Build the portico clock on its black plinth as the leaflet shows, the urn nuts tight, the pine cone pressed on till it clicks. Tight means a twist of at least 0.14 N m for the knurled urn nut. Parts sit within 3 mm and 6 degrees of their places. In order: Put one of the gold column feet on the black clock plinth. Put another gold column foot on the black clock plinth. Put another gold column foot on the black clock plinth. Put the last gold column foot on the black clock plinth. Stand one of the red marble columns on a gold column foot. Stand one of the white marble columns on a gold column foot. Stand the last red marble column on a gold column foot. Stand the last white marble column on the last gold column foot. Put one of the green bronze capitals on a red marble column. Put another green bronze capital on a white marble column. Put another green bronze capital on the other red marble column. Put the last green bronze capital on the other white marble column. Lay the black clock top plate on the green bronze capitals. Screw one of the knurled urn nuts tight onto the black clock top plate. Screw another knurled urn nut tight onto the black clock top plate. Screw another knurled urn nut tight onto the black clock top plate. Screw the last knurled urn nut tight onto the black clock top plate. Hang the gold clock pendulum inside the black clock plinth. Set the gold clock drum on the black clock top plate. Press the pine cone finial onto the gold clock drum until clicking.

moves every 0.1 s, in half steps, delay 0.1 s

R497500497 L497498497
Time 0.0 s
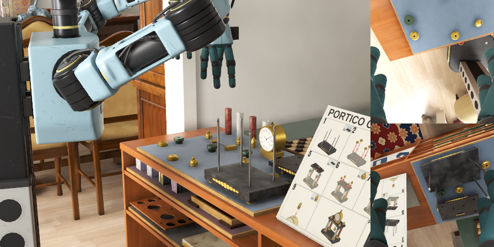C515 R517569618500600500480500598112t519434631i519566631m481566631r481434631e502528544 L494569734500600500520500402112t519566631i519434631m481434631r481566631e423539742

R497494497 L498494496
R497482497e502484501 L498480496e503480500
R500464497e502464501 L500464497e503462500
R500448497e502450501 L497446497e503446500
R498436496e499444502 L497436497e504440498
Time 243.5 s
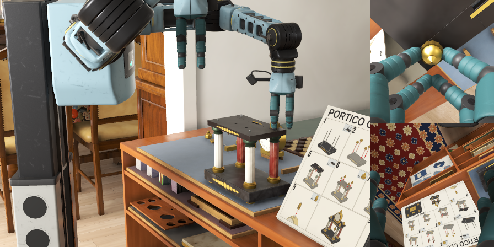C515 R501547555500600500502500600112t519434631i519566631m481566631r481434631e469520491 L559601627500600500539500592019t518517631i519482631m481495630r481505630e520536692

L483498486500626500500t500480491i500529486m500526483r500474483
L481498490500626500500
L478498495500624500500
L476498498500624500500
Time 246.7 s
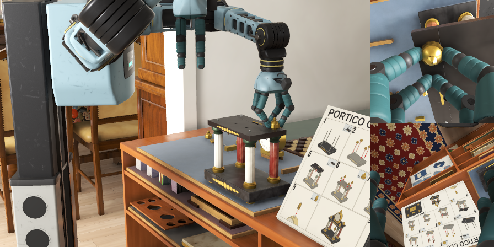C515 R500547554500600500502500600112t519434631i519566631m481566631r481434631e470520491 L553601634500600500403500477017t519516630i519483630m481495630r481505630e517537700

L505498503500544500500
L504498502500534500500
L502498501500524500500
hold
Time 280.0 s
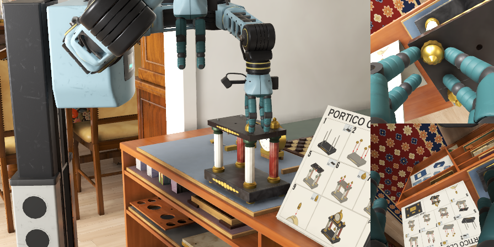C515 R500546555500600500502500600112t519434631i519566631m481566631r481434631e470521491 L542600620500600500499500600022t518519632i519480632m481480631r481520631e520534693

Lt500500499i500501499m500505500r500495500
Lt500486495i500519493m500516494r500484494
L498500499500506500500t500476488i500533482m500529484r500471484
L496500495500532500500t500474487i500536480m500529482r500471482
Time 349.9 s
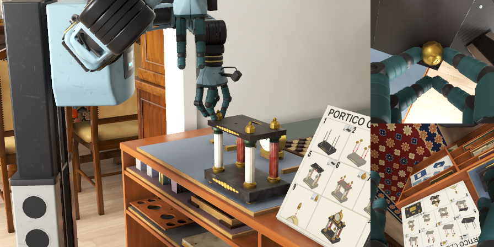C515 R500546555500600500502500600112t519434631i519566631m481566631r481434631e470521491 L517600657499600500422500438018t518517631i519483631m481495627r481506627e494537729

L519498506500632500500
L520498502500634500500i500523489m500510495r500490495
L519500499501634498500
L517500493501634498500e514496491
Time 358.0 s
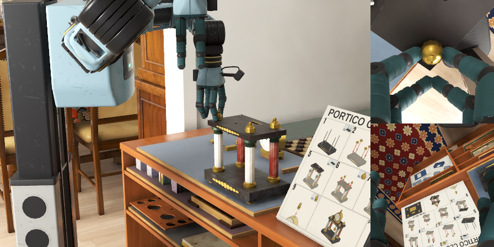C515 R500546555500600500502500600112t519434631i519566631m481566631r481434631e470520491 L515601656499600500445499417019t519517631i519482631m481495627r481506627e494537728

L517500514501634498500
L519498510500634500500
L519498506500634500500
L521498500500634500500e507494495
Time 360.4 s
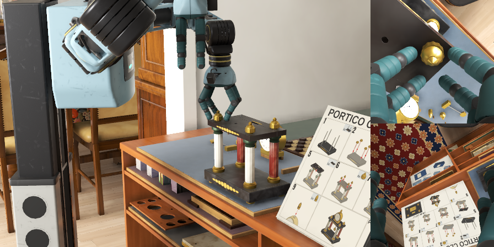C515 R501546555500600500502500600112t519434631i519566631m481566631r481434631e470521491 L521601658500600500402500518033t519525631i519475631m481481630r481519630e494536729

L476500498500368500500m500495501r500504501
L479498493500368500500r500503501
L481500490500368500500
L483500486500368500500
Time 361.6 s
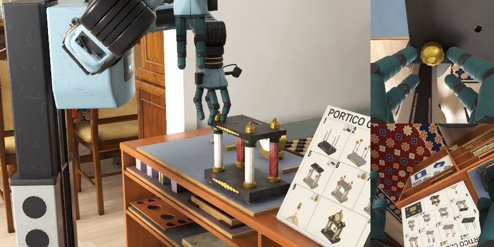C515 R501546555500600500502500600112t519434631i519566631m481566631r481434631e470521491 L516601650499600500563500423032t519524631i519476631m481476631r481524631e500537724

L514498487500368500500
L516500491501368498500
L518500496501368498500
L520500502501368498500e505500496
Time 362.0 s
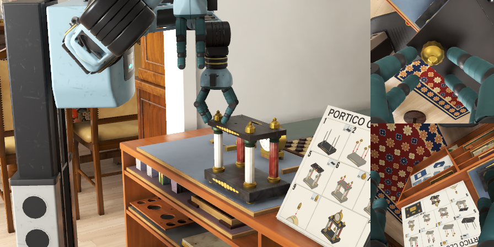C515 R501547555500600500502500600112t519434631i519566631m481566631r481434631e470521491 L519601648500600500600500493032t519524631i519476631m481476631r481524631e502538722

L519498506498368499500e499500502
L518498509498368499500e495498504
L516500513500368500500e494500506
L511500517500370500500e492502507
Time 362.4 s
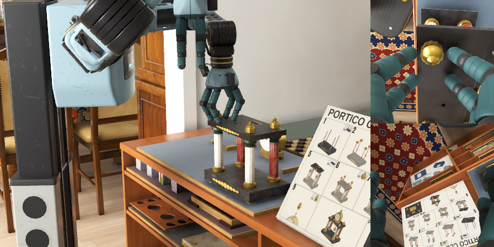C515 R500547555500600500502500600112t519434631i519566631m481566631r481434631e470521491 L523601650500600500573500568032t519524631i519476631m481476631r481524631e501538723

L508500518500372500500e489504512
L505498516500382500500e490504510
L501500514500400500500e491502509
L499500511500436500500e493500505
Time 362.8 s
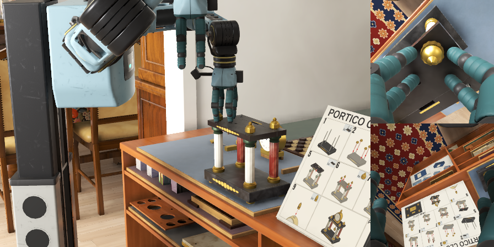C515 R500546555500600500502500600112t519434631i519566631m481566631r481434631e470521491 L524601652500600500509500600032t519524631i519476631m481476631r481524631e500538724

hold
L499498502500490500500
hold
hold
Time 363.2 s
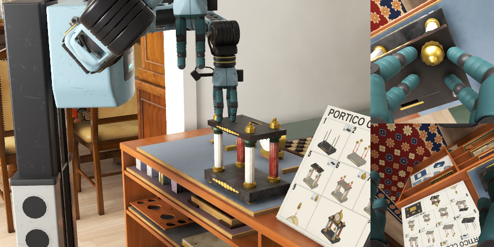C515 R501546555500600500502500600112t519434631i519566631m481566631r481434631e470521491 L524601653500600500495500600032t519524631i519476631m481476631r481524631e499538725

L497500501t500495500i500506500m500504501r500495500
hold
Lt500495500i500506500r500494500
Lt500495500i500506500m500505500r500494500
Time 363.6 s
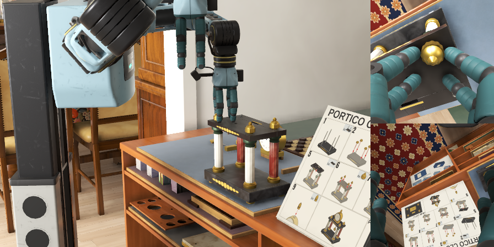C515 R500546555500600500502500600112t519434631i519566631m481566631r481434631e470521491 L524601653500600500495500600023t519519631i519481631m481479631r481519631e499538725

Lt500495500i500506500m500506500r500495500
Lt500500499i500501500m500506500r500494500
Lt500501499m500506500r500494500
Lm500506500r500495500
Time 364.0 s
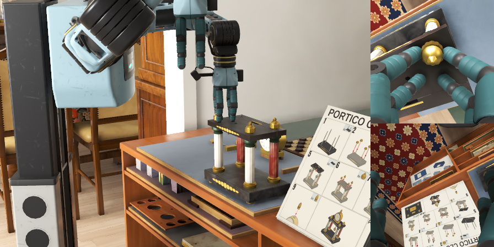C515 R500546555500600500502500600112t519434631i519566631m481566631r481434631e470521491 L524601653500600500495500600022t519519631i519481632m481486631r481513631e499538725

Li500501499m500506500r500494500
Lm500506500r500494500
Lm500506500r500494500
Li500503499m500502499r500499499
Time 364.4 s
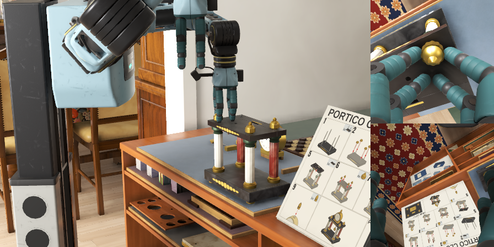C515 R500546555500600500502500600112t519434631i519566631m481566631r481434631e470521491 L524601653500600500495500600022t519520631i519481632m481492632r481507631e499538725

Lt500492497i500514495m500511494r500489494
Lt500485494i500525489m500521487r500479487
L497498501500506500500t500481492i500531484m500527482r500473482
L497498496500532500500
L496498491500562500500
L494498486500594500500
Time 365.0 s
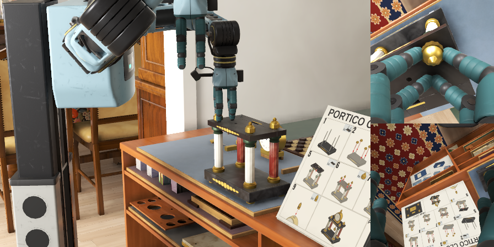C515 R501546555500600500502500600112t519434631i519566631m481566631r481434631e470521491 L524601653500600500506500600017t519517630i519484631m481495630r481505630e500538724

L491498484500614500500
L488498484500624500500e511496488
L484498487500628500500e509492491
L481498490500630500500e507494495
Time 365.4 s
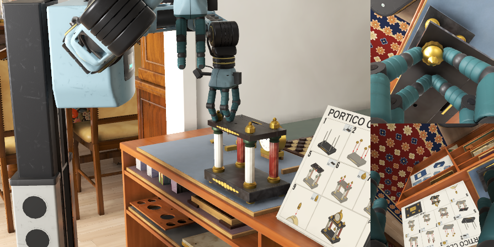C515 R500547555500600500502500600112t519434631i519566631m481566631r481434631e470521491 L523601650500600500568500573017t519517630i519484631m481495630r481505630e502538722

L479498493500630500500e503496495
L479498498500628500500e501496498
L478498499500628500500e497498505
L479498505500628500500e493498508
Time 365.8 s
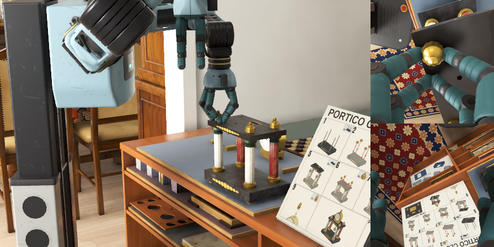C515 R500547555500600500502500600112t519434631i519566631m481566631r481434631e470521491 L520601648500600500600500502017t519517630i519484631m481495630r481505630e502537722

L480498507500630500500e492500507
L480498512500630500500e488498514
L483498514500630500500e485496515
L488498518500628500500
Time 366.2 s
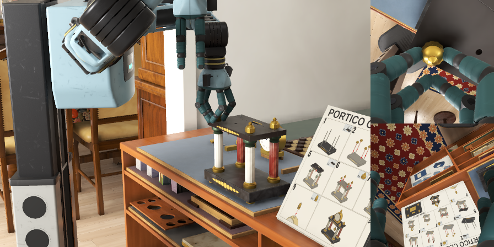C515 R500546555500600500502500600112t519434631i519566631m481566631r481434631e470520491 L516601650500600500571500430017t519517630i519484631m481495630r481505630e500537724

L490498519500628500500
L494498519500628500500
L498498520500630500500
L503498520498630499500
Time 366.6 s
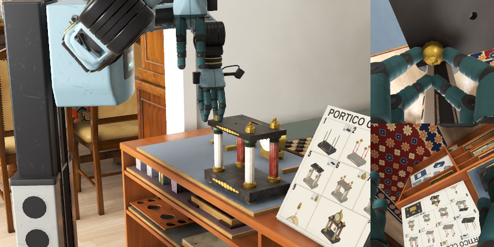C515 R500546555500600500502500600112t519434631i519566631m481566631r481434631e470521491 L515601653499600500501500400017t519517630i519484631m481495630r481505630e496537727

L506498519500630500500e483494514
L509498516500630500500e487492511
L513498514501630498500e491494509
L515498510500630500500e494498506
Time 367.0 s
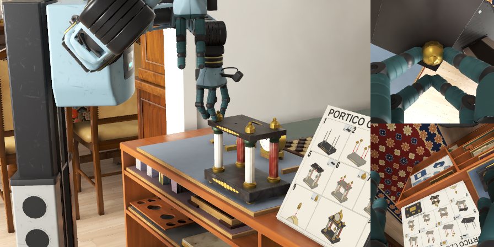C515 R501547555500600500502500600112t519434631i519566631m481566631r481434631e470521491 L516601656499600500429500430017t519517630i519484631m481495630r481505630e494537729

L516498509500626500500e499500502
L516498504500616500500e501498498
L513498500500602500500e505496498
L512498499500588500500
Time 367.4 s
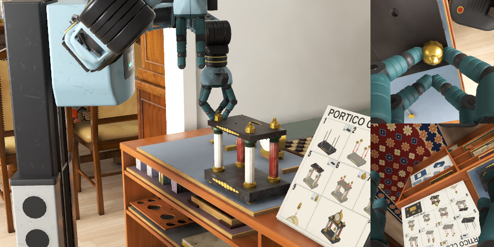C515 R501547555500600500502500600112t519434631i519566631m481566631r481434631e470521491 L520601658500600500400500497017t519517630i519484631m481495630r481505630e494536729

L508498498500576500500
L506498497498560499500
L504498497500544500500
L501498498500526500500
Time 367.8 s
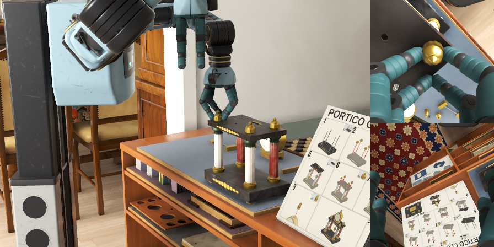C515 R501547555500600500502500600112t519434631i519566631m481566631r481434631e470520491 L522601657500600500408500539018t520517630i519484631m481495630r481505630e495536728

hold
hold
hold
L498498499500514500500
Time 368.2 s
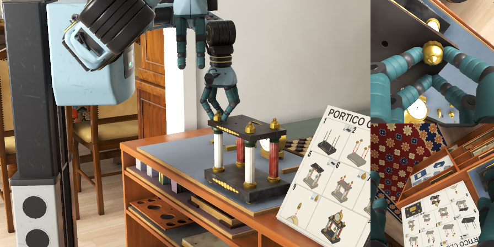C515 R501546555500600500502500600112t519434631i519566631m481566631r481434631e470520491 L522601657500600500411500546017t520517630i519484631m481495630r481505630e495536728

L501498498500526500500
L502498496500540500500i501530484
L503498495500548500500i501530484
L503498495500554500500i501530484
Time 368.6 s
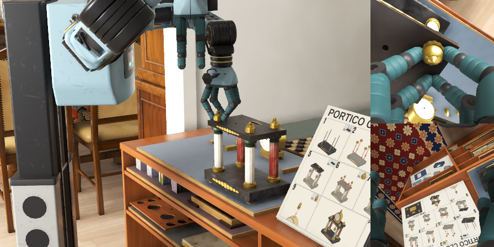C515 R501546555500600500502500600112t519434631i519566631m481566631r481434631e470520491 L523601657500600501420499560018t520517630i519484631m481495630r481505630e496536727

L503498495500554500500i502530484
L503498495500552500500i502530484
L500498496498546499500i502530484
L500498496498536499500i502530484
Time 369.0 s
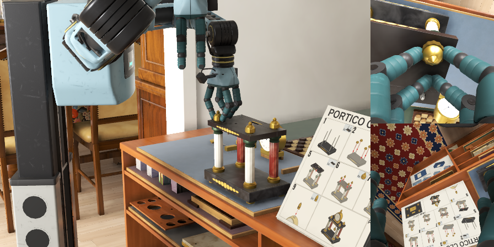C515 R501547555500600500502500600112t519434631i519566631m481566631r481434631e470520491 L524601656500600501442499582018t520518630i519483631m481495630r481505630e497537726

L499498497500524500500i502530484
L498498499500514500500i502530484
L497498501500508500500t498482493i502530484
Li502531483
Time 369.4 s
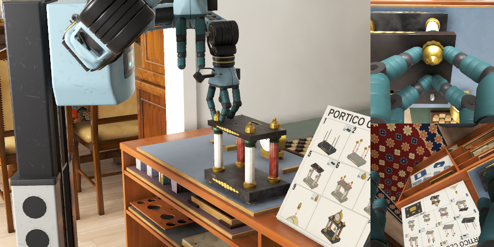C515 R501546555500600500502500600112t519434631i519566631m481566631r481434631e470520491 L524601655500600500453500588018t520518630i519483631m481495630r481505630e497537726

Li502531483
Li503531483
Lt499486495i502524489m500520489r500480489
Lt500495499i501509497m500507497r500493497
Lt500501500i500499500m500499500r500501500
Lt500503500i500497500m500497500r500503500
Lt500505500i500496500m500495500r500505500
Lt499512500i500490499m500483500r500518500
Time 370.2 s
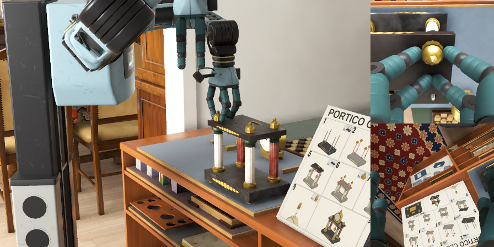C515 R500546555500600500502500600112t519434631i519566631m481566631r481434631e470520491 L524601655500600500454500589024t520520631i519480632m481492630r481507630e497537726

L498500499t499509500i500490499m500483500r500518500
Lt499502501i500495500m500486501r500515501
Lt499498500
Li500502500m500496500
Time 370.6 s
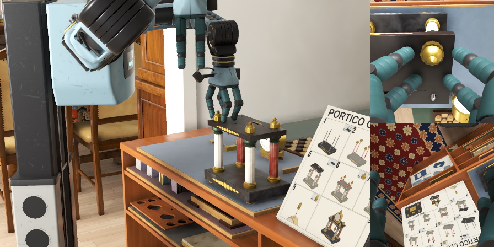C515 R500546555500600500502500600112t519434631i519566631m481566631r481434631e470520491 L524601655500600500455500589041t519528631i519472631m481476631r481524631e497537726

L497494501m500498500
L497472501r500501500
L498446504500496500500
L501430510500490500500
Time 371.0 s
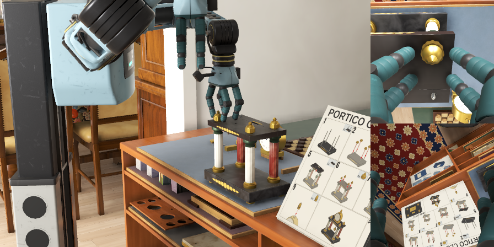C515 R501546555500600500502500600112t519434631i519566631m481566631r481434631e470520491 L524598655500600500455500589037t519527631i519473631m481474631r481526631e497535727

L507430517500482500500e487472507
L514450533500478500500e478480515
L521474550502474501500e471490521
L528504570500468500500
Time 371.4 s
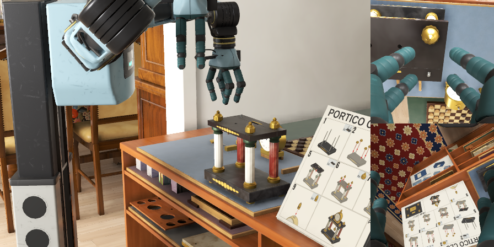C515 R500546555500600500502500600112t519434631i519566631m481566631r481434631e470520491 L526587659500600500445500584037t519527631i519473631m481474631r481526631e493532729

L532528583500460500500
L534548593500452500500
L530558596502446501500
L525564597503444499500
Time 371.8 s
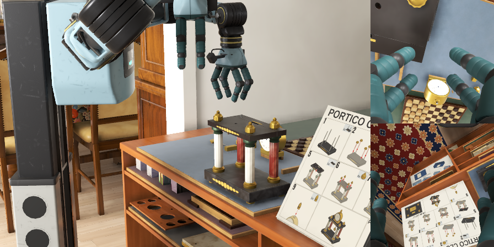C515 R500546555500600500502500600112t519434631i519566631m481566631r481434631e470520491 L532593674500600499426500567037t519527631i519473631m481474631r481526631e484535735

L523564596503440499500
L521564596501438498500
L518564596501438498500
L514564596501438498500
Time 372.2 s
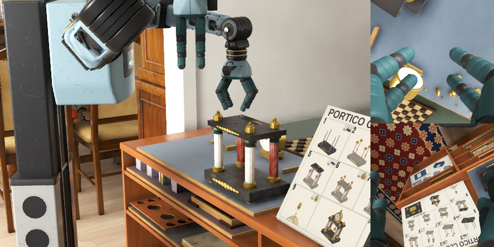C515 R500546555500600500502500600112t519434631i519566631m481566631r481434631e470520491 L536604691499600500407499536037t519527631i519473631m481474631r481526631e476538738

L514564596503436499500
L512562595503436499500
L510560596501436498500
L507558597501438498500
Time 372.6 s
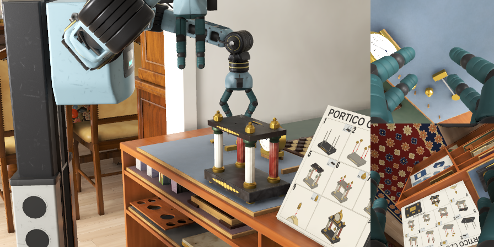C515 R500546555500600500502500600112t519434631i519566631m481566631r481434631e470520491 L539616708499600500400499498037t519527631i519473631m481474631r481526631e472540739

L506556599501440498500
L505552600501442498500
L505548600501446498500
L502544601503450499500
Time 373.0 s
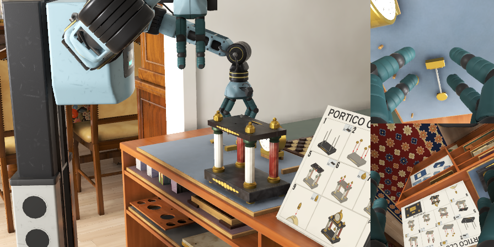C515 R500546555500600500502500600112t519434631i519566631m481566631r481434631e470520491 L540626725499600499407499462037t519527631i519473631m481474631r481526631e471541739

L500540598503454499500
L498534588503460499500
L495528577501468498500
L495526559501476498500
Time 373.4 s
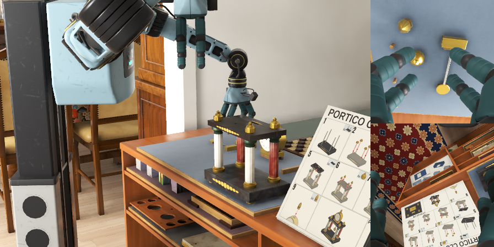C515 R501546555500600500502500600112t519434631i519566631m481566631r481434631e470520491 L540633742499600499421499438037t519527631i519473631m481474631r481526631e473543739

L495524543503484499500
L497518523503492499500
hold
hold
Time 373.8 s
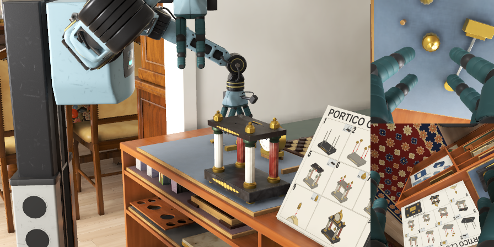C515 R501546555500600500502500600112t519434631i519566631m481566631r481434631e470520491 L540637750499600500427499431037t519527631i519473631m481474631r481526631e474544738

hold
hold
L498498499
hold
L499498497
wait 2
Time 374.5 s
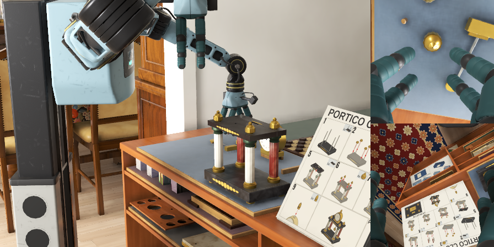C515 R501546555500600500502500600112t519434631i519566631m481566631r481434631e470520491 L540637750499600500427500431037t519527631i519473631m481474631r481526631e474544738

hold
L500510500500514500500
L502524501500526500500
L502534501500526500500
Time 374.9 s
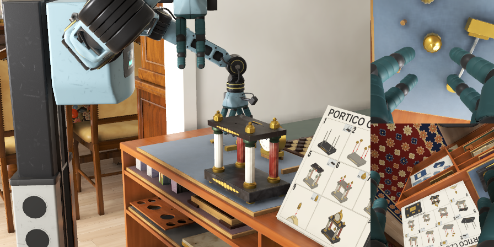C515 R500546555500600500502500600112t519434631i519566631m481566631r481434631e470520491 L540639750499600500423499437037t519527631i519473631m481474631r481526631e475545738

L500534500501518498500
L498530499
L498524499
L498514499
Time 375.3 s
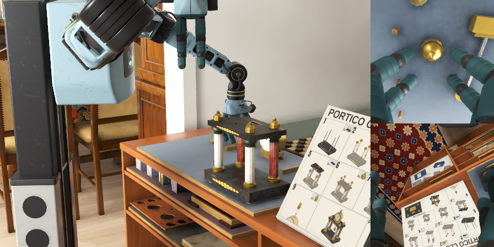C515 R501546555500600500502500600112t519434631i519566631m481566631r481434631e470520491 L541645750500600500418500443037t519527631i519473631m481474631r481526631e478548736

L498506499500500500500
hold
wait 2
Lt500489500i500512500m500511500r500489500
hold
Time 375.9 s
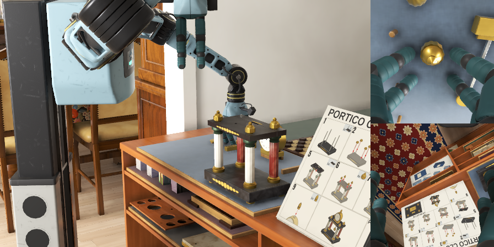C515 R501546555500600500502500600112t519434631i519566631m481566631r481434631e470520491 L541646750500600500418500443037t519526631i519473631m481474631r481526631e478548736

Lt500497500i500505499m500505499r500494499
Lt500487495i500521491m500521491r500478491
Lt500478489i500533481m500532482r500467481
Lt500473486i500539476m500537477r500463476
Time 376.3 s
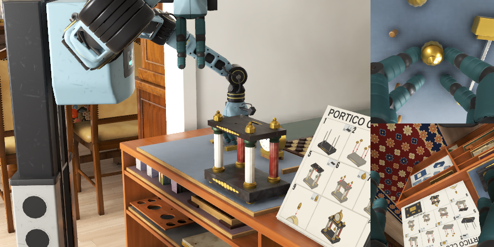C515 R501546555500600500502500600112t519434631i519566631m481566631r481434631e470520491 L541646750500600500418500443018t519518630i519483630m481490628r481510628e478548736

Lm500525483r500475482
L498496499t500475488r500475483
L498484499t500476489i500537478m500524485r500476484
L498462499i500536478m500523485
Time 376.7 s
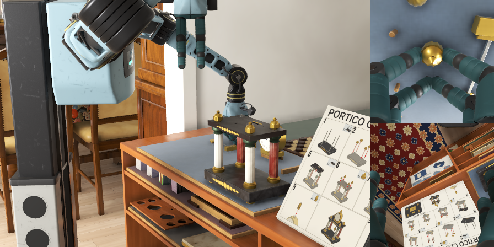C515 R501546555500600500502500600112t519434631i519566631m481566631r481434631e470520491 L541646750500600500418500443017t519516629i519484630m481495626r481505626e478548736

L495438488500486500500t500477489i500536479m500523486r500477485
L490422472500464500500t500478490i500535480m500522486r500478486
L488416450500442500500t500479490i500534480m500521487r500479486
L488420434500428500500t500479491i500533481m500520487r500479487
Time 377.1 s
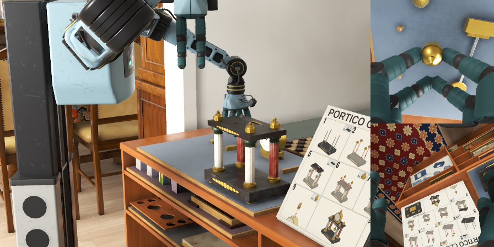C515 R501546555500600500502500600112t519434631i519566631m481566631r481434631e470520491 L540635747500600500426500433017t519516629i519483630m481495626r481505626e471543739

L487428423500422500500t500480491i500533482m500519488r500480488
L489436419499418502500i500532482r500481488
L490444417497418501500t500481492i500532483m500518489
L492450418497418501500i500531483r500481489
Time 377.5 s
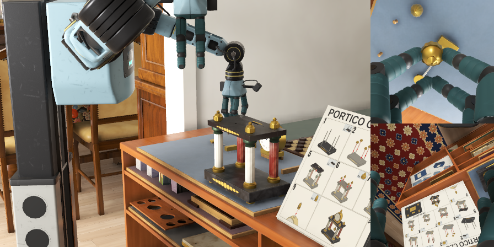C515 R500546555500600500502500600112t519434631i519566631m481566631r481434631e470520491 L538623734500600501464501407017t519516629i519483630m481495626r481505627e466540740

L492454418497418501500
L494456419499418502500
L497458421499420502500
L499460422500420500500i500531484m500517490r500482489
